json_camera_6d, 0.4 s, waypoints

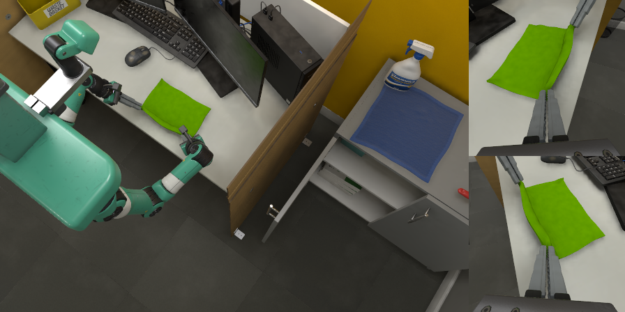R -190 -76 1626, -33 -31 89, 86 -48 15, 3. L -379 -197 1663, 64 32 70, -15 94 -29, 3. Base. Camera 2313, 0 -30 -95
{"right": {"position": [-0.190, -0.076, 1.626], "rotation": [-0.382, -0.820, -0.427, 0.862, -0.483, 0.155], "gripper": 0.003}, "left": {"position": [-0.379, -0.197, 1.663], "rotation": [0.751, -0.087, -0.654, -0.146, 0.945, -0.294], "gripper": 0.003}, "base": [0.000, 0.000, 0.000]}

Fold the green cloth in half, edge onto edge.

{"right": {"position": [-0.157, -0.134, 1.624], "rotation": [-0.288, -0.840, -0.460, 0.917, -0.381, 0.120], "gripper": 0.000}, "left": {"position": [-0.345, -0.258, 1.662], "rotation": [0.723, -0.170, -0.669, -0.053, 0.953, -0.300], "gripper": 0.000}, "base": [0.000, 0.000, 0.000]}
